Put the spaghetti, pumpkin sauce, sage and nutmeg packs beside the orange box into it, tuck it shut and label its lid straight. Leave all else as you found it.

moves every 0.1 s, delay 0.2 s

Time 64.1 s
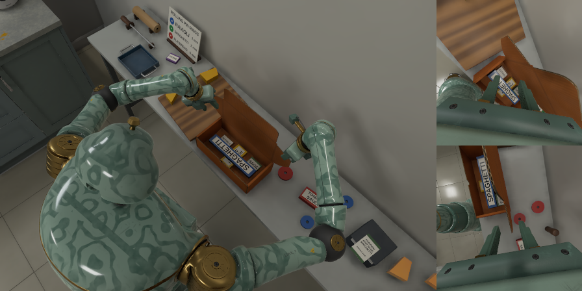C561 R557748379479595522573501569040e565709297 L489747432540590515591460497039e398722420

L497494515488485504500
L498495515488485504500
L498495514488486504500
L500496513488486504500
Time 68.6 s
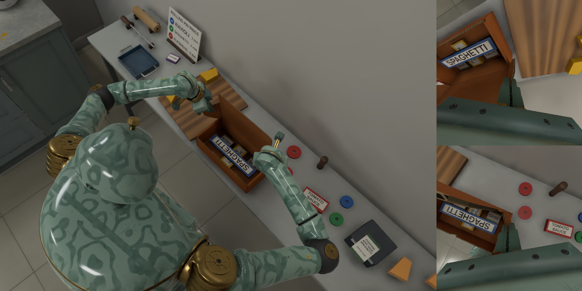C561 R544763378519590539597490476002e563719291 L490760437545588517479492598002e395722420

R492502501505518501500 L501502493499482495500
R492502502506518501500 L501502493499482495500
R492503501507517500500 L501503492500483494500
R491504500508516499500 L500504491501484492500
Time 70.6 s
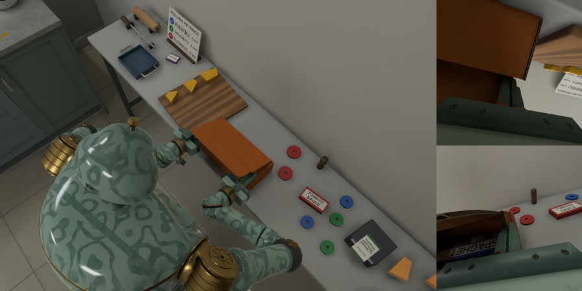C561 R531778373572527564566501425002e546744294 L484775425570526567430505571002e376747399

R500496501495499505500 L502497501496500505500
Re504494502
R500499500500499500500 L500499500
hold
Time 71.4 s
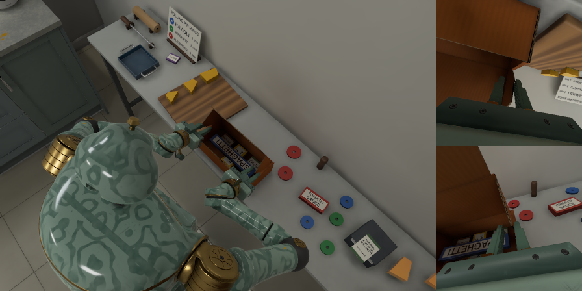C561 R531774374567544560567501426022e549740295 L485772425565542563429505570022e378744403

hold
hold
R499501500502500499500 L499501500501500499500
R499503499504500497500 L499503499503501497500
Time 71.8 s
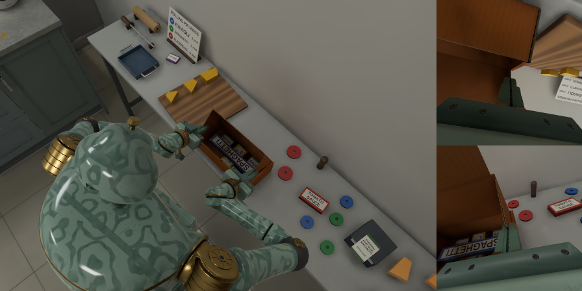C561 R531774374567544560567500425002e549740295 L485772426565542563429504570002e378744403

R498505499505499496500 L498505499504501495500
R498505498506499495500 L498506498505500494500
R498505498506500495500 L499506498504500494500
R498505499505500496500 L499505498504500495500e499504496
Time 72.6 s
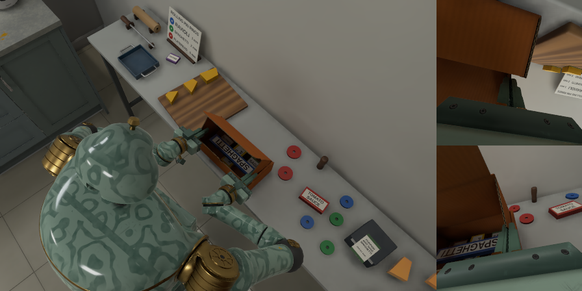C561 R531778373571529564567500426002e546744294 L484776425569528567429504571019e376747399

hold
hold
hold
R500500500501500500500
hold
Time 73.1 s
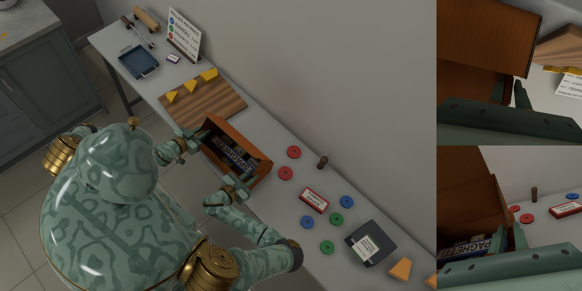C561 R531778373571530564567500426022e546743294 L484776425569528567430504571022e376747399

hold
hold
R489497489 L488498489
R480494479499500501500e493510489 L478496479501501501504
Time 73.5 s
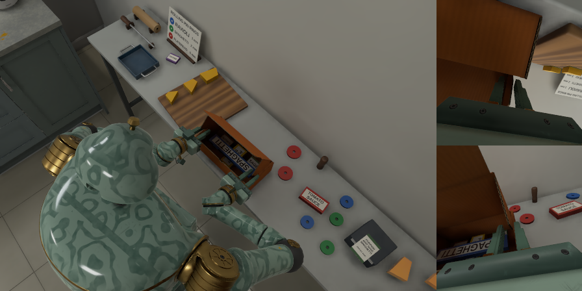C561 R531778373571529564567501426022e546744294 L484776425569528567430504571022e376747399

R485492474495499505500e500504485 L477491478505505505500
R497492474491499509496e510495481 L484485484509509509503
R507493478488499512500e517487480 L494478486511510512500
R513493483488498514500 L501471483511511513503
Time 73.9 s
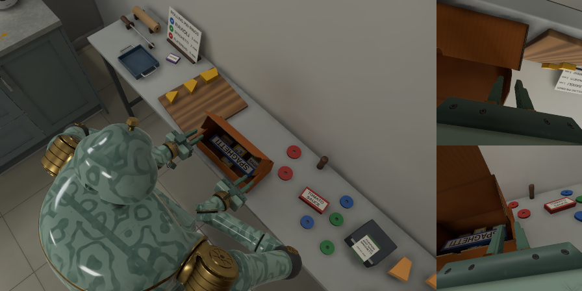C561 R525776365569536563568500427021e545746290 L476773418571528565433497574029e369745398

R517492487489498515500 L507467478510511512500
R519492491489498515496 L513464476509512512503e515493515
R522492496490498516500 L518463476509513512500e523494517
R524492501491498516497 L521464476508513511500e529495516
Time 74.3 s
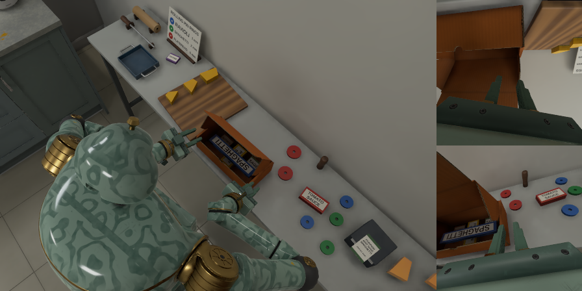C561 R530773357557559557569503428014e553738282 L477761409575532558448474581035e368740402

R526492506492498517500 L523466476506514511500
R527493511494498517500 L524468477506515511504
R528493517495497518500 L524472479505516510500
R527495521497497518497 L524475481504516510500
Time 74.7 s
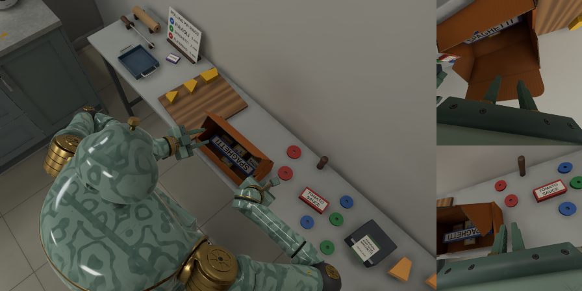C561 R541770358539578550569511429011e563723275 L486746399580539547470458586039e379737409

R525496524498496518500 L523478483504516509500e532477518
R523499526499496518495 L522481484503517509500
R519501527500495518500 L521484486503517509500
R516503529502495518500 L521485487503517508500
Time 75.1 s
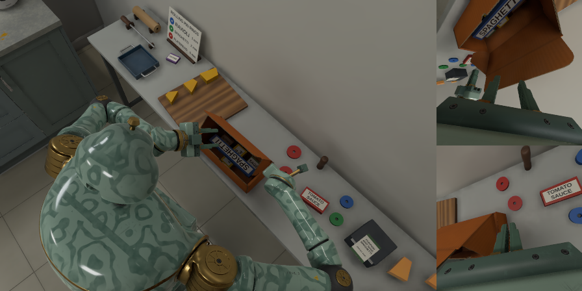C561 R552768367514587548567527431000e566714273 L496736391583547531497449586039e394731416

R511506528502495518500 L520487488502518508500
R507508527503494517500 L520488488502518508500
R502512525502493517500 L519490490502518507500
R497514523502493517500 L518492491502518507500
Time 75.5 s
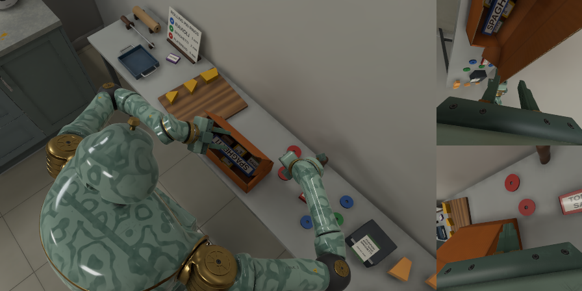C561 R559770379487586550562546437000e566714279 L505730385582557512525447581039e404720421

R492516521503493517500 L517493492502518507500
R489516518503494516500 L516494492501517506500
R488514513503495513500 L512496494501514505500
R490511509502496509500 L509497496501511504500
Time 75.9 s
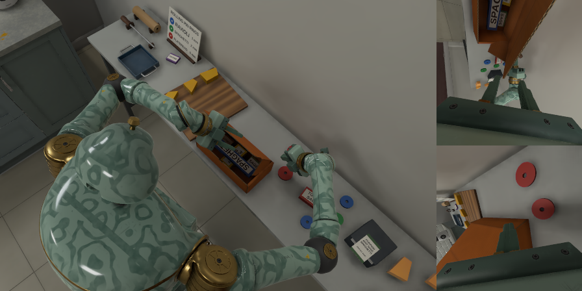C561 R557776389461577551554564445000e562720291 L513726381576565493550448569039e412710423

R494506504501498505500
R498501501 L501499499500502500500
hold
hold
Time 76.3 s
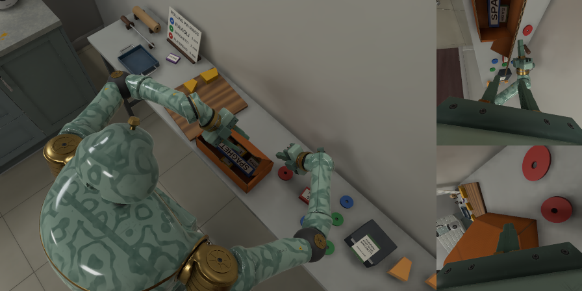C561 R554780393450570551548571449000e558725299 L516725380572568485561450561039e416707423

hold
hold
R491511504 L500506500503500497500
R483522508 L500514501506500494491
R479525508500499500500 L502522504507499494500
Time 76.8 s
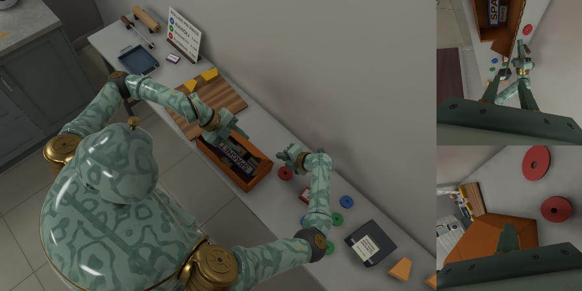C561 R554780393450570551548571449000e558725298 L516725380572568484561450561039e416707423

R483519505 L506525507505499495494
R491511502 L508523507
L508518507
L504510504
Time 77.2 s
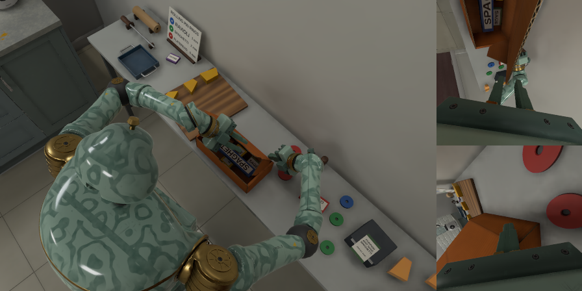C561 R547789396450570550549571449000e554730302 L518734382577563490556440557023e414715421

L501504501
R499499500
L499499500500500500476
hold
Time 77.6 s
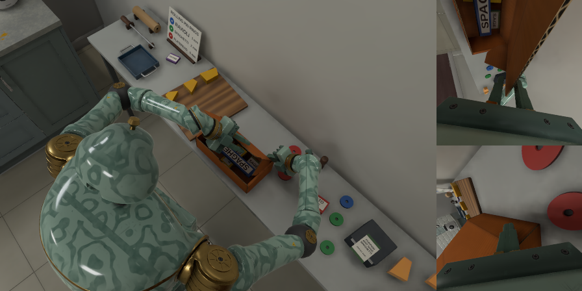C561 R546790396450570550549571449000e553731302 L520739384577563491556440557023e413718420

L500499500
hold
L500500499501500499500
L498502498504500496500
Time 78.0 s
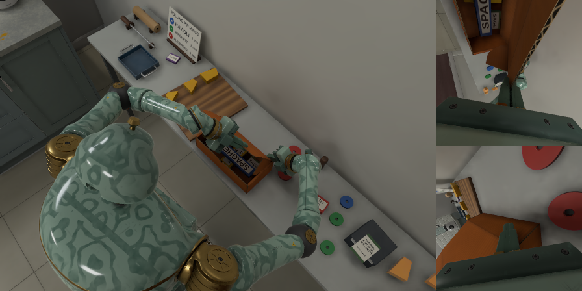C561 R546790396450570550549571449000e553731302 L520739384577563491556440557002e413718420

L496504496508500492500
L496505496511500489500
L495506495513501487500
L496507496515501486500
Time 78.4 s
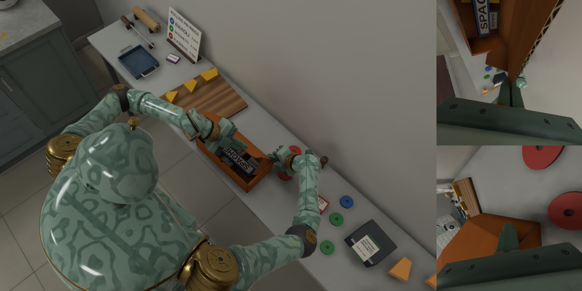C561 R546790396450570550549571449000e553731302 L519740383580559494552434554002e412721419

L497507496515500485500
L497508497515500485500
L498508498514500486500
R499500499 L499508499514499486500
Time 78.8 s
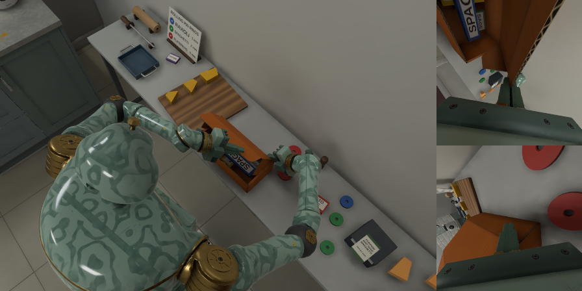C561 R546790396450570550549571449000e553731302 L517743381590543503538417540002e405732414

L499509499514499486500
L500510500514499486500
L500510501514499486500
L501510501514499486500
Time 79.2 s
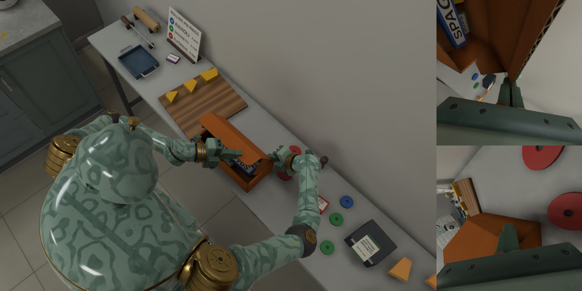C561 R546790396450570550549571449000e553731302 L516747381597522510520404522002e398743407

L501510502513499487500
L502510502513498487500
L502511503512498488500e496521468
L502512503512497489500e502513479
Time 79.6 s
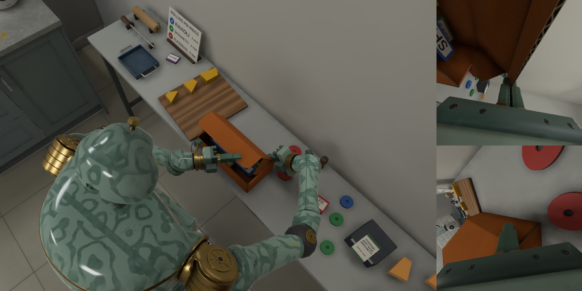C561 R546790396450570551549571449000e553731302 L515751381599499511499400501002e392752396

L502512504512497489500
L503511505510498491500
L503509505508499494512
L502507504504499497500
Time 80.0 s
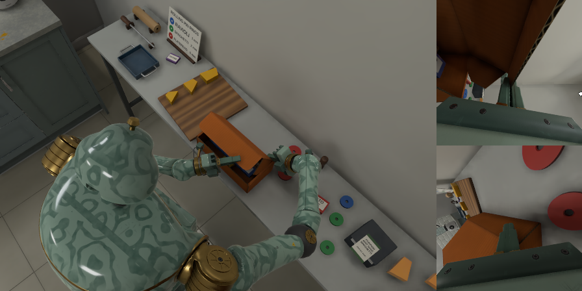C561 R546790396450570551549571449000e553731302 L516755381597479511481403483002e392758387

hold
hold
L501500502499499501511
L500496500497499504500
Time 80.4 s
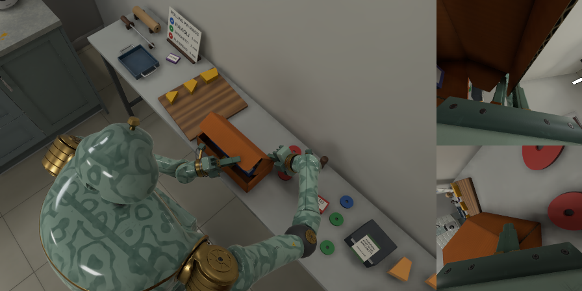C561 R546790396450570550549571449000e553731302 L516758382595471509474407475014e395757389

L499492498493499507517
L497490496491499509500
L496487495491499509500
L496484494491500509515
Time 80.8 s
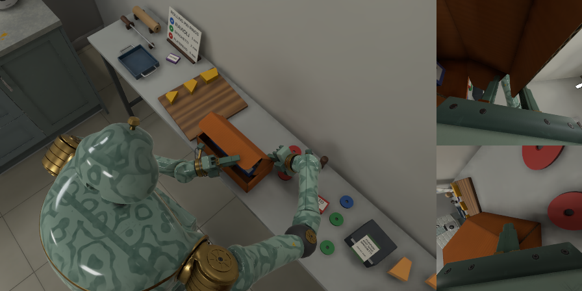C561 R546790396450570550549571449000e553731302 L516757382597476511479404479043e392758387

L496483493489501510500
L496485494488500512510
L498487494487500514500
L500488493487500514508
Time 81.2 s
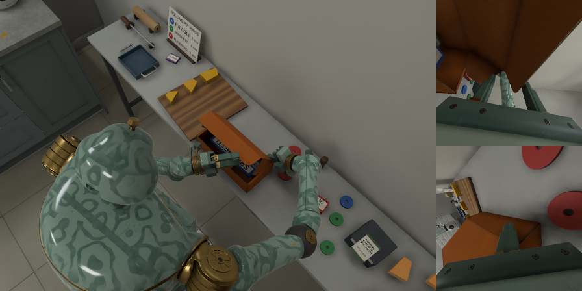C561 R546790396450570550549571450000e553731302 L514750379599491513491401494058e389759386

L500487492487500514500e518482524
L499485492486500514504e520483521
L498481491486501513500
L498477489487501513500
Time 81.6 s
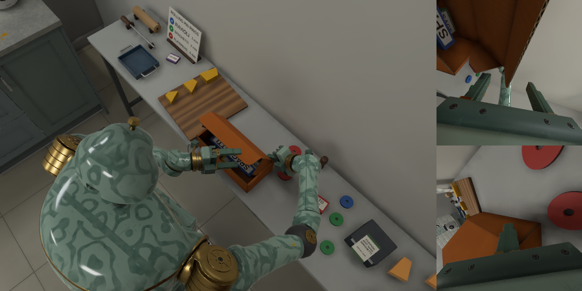C561 R546790396450570550549571449000e553731302 L514744376598512513510401512076e395751398

L501472494487500514500
L507469500487500514500
L516472509487500514500
L523478516488500513503
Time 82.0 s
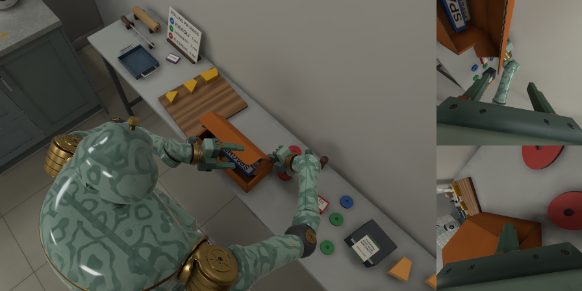C561 R546790396450570550549571449000e553731302 L513734373594533508529409531080e406745404

L523485517490500510500
L519491515493500506500
L511496509496500503500
hold
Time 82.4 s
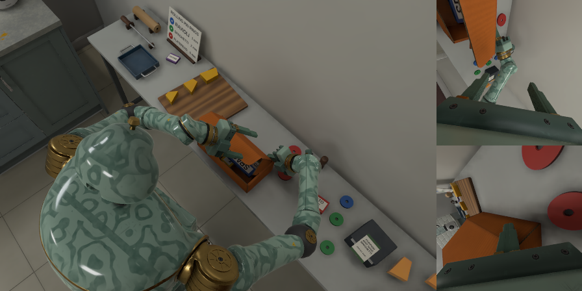C561 R546790396450570550549571449000e553731302 L522724378587550501544423546083e420732410

hold
hold
hold
hold
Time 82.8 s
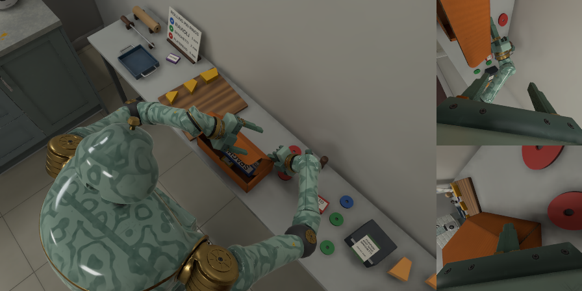C561 R546790396450570550549571449000e553731302 L525723380585552499546426548083e422730411

L502513501499501501500
L504526502497502503500
L503533501495501505500
L499532499494501507500
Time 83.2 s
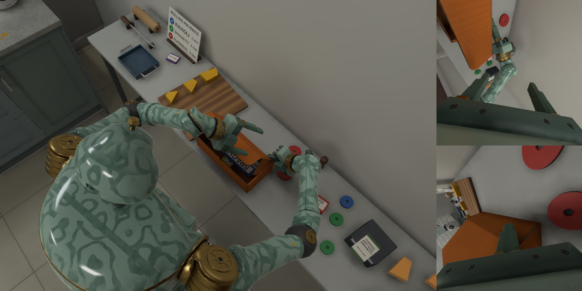C561 R546790396450570550549571449000e553731302 L525727381585553498547427549083e422731410

L496528496492500509500
L496523496490500510500
L496521496489500511500
L497521497490500511500
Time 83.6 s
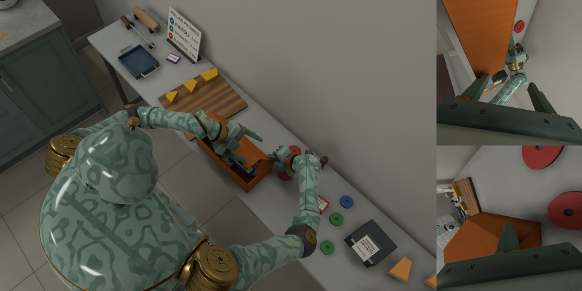C561 R546790396450570550549571449000e553731302 L525739380578562491555438555083e420734409

L497521497491500511500
L497521498491500510500
L498520498492500509500
L498520499493500508500
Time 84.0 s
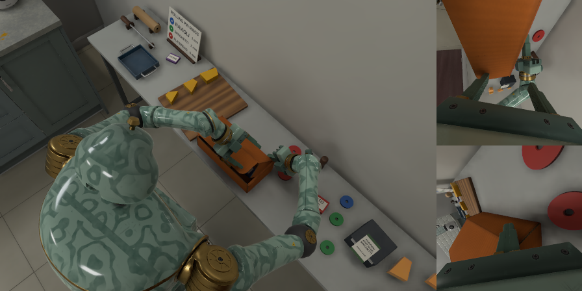C561 R546790396450570550549571449000e553731302 L524748379567571480564457563083e421733409

L499519499494500506500
L500518500496500505497
L501516501498500503500
L502515502499500502500
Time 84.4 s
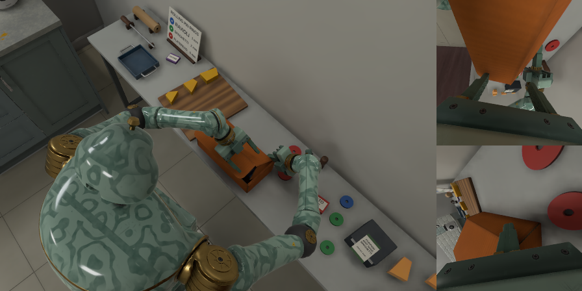C561 R546790396450570550549571449000e553731302 L523757378559576472568471567083e423734408

L503514503
L504512505502499498500
L505510505504499497494
L505509505504500496485
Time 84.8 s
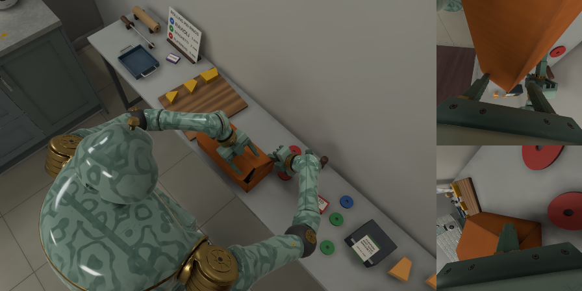C561 R546790396450570550549571449000e553731302 L524763379557577470570475568080e423735406

L504509504504500496500
L503509503504499496489
L502510502504499496500
L501512502504500496496
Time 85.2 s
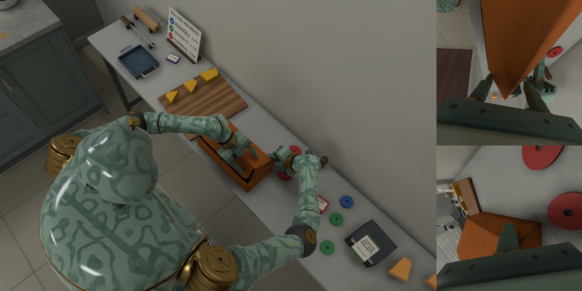C561 R546790396450570550549571449000e553731302 L526766380560575473568470567055e422738405

L501514501504500496500
L500516501504499497517
L497512497501499500500
L493506493498500503519
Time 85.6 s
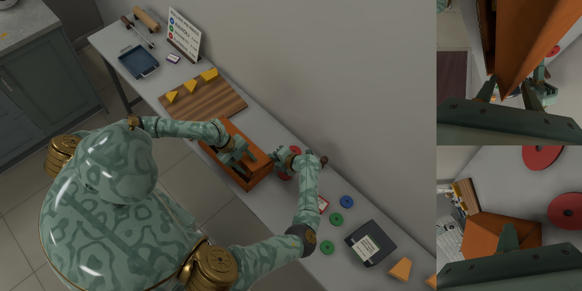C561 R546790396450570551549571449000e553731302 L526770381564573477566462565055e420741403

L491502491497500504500
L490503490497500504503
L491510490
L492517492499500501500
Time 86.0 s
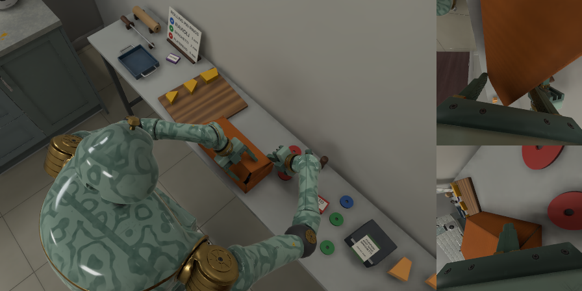C561 R546790396450570550549571449000e553731302 L523773378562575476567466566092e418742402

L494521494
L496522497
L498519498e497509492
L499514499e499507493
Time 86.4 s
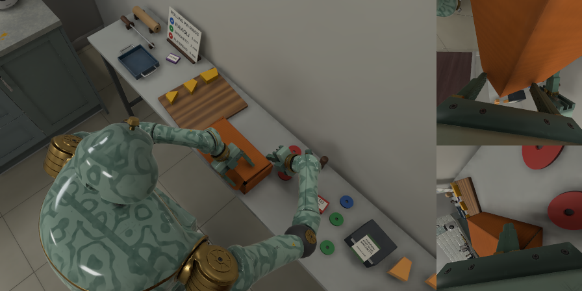C561 R546790396450570550549571449000e553731302 L520780375561575475567468566092e416745401

L499510499
hold
L499510499499500503500
hold
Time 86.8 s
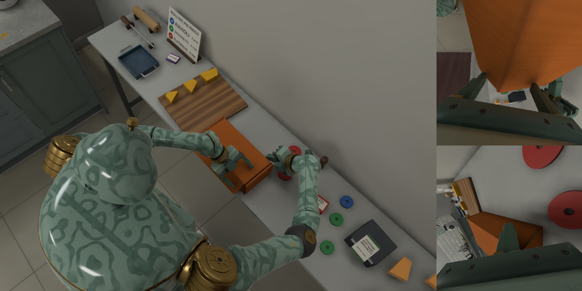C561 R546790396450570550549571450000e553731302 L520782375562574475567466566093e415747399

hold
L495500501499501503500
L491490502
L491480504499502502500
L491474504500502501497
L491472502501502499500
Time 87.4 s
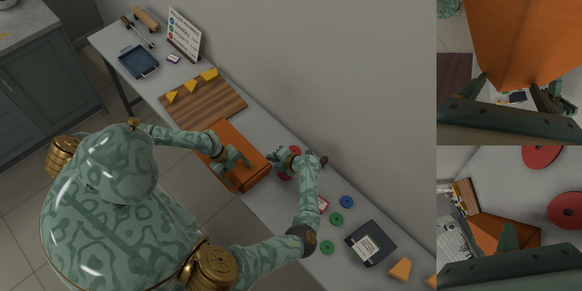C561 R546790396450570550549571449000e553731302 L518781376561575474568468566092e413747400

L492469501502501498493
L493467499503501497500
L494465497504500495493
L494466495505500494500
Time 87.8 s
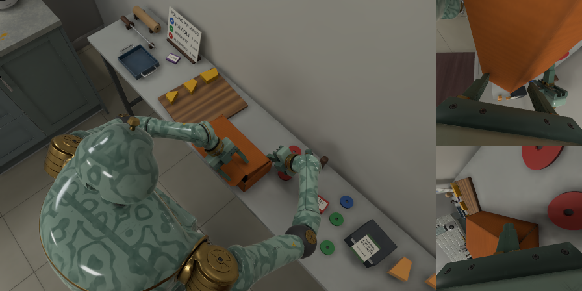C561 R546790396450570550549571449000e553731302 L515769377561575473569466564082e411742405

L493466495505500494491
L490472493506500493500e493498503
L487479491507500492491e489504499
L485486489508500491500
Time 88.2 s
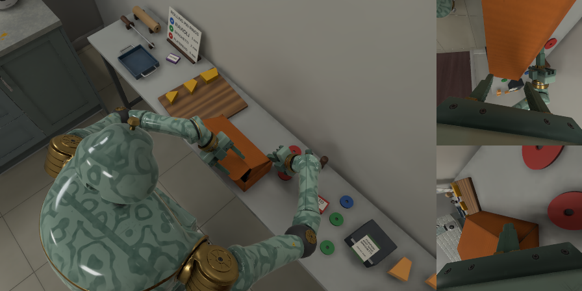C561 R546790396450570550549571449000e553731302 L512755375567571478566457561066e410738409

L485490489508501491493
L486491490508501492500
L488492492506500493500
L493495495
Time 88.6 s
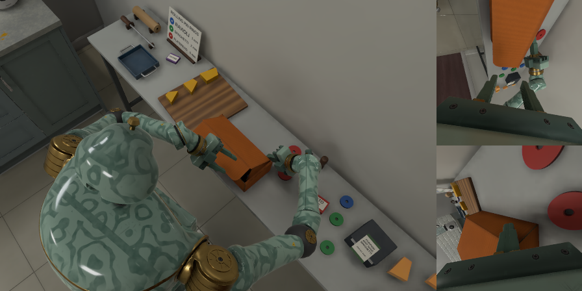C561 R546790396450570550549571449000e553731302 L505748371575564486560442555050e404740408

L498498498501500499500
hold
hold
R499499499500502500500 L507505503496500504511
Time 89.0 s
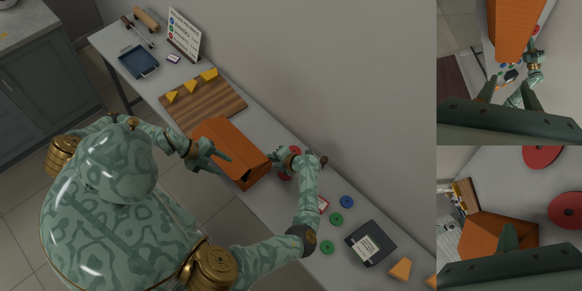C561 R546790396450570550549571449000e553731302 L502745369579560490556435552050e401742407

R498499499500503500500 L515510507493500508527
R498500499500503500500 L522513510490500512500
R498500500500503500500 L524514512488500514512
L524515512487500514500
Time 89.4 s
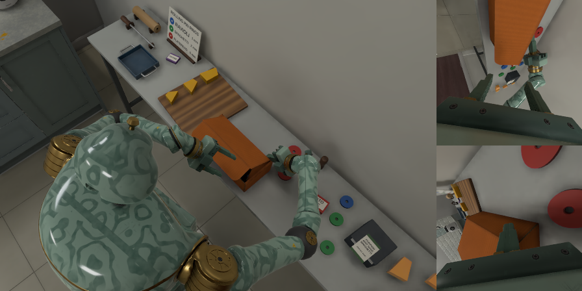C561 R546790396451570551548571448000e554731301 L505748370576564486560441555077e405740408

R499499499 L521516511488500513500
L515519508490500511500
L509521506493500508500
L507517506496500505500
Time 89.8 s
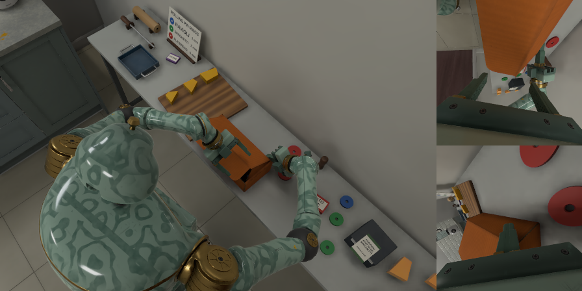C561 R545790396452570553546571447000e554731300 L516754375561574473569465563089e416735410

L507511507498500503500
L508505508
L509503508
L509503507501499498500
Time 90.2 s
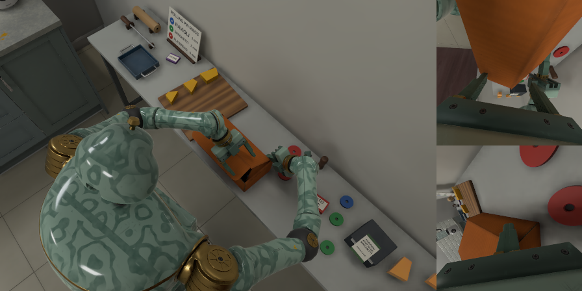C561 R545790396452570553546571447000e554731300 L520761378554577467572477565089e420735408

L508503507
hold
L502500502
hold
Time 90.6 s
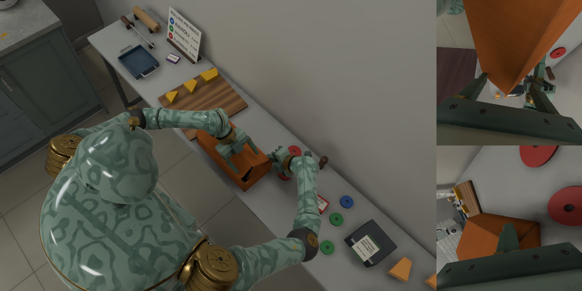C561 R545790396452570553546571447000e554731300 L523763381555577468572476565089e422735407

hold
L502502502501500499500
L505505504502500498494
L506507505502500498500
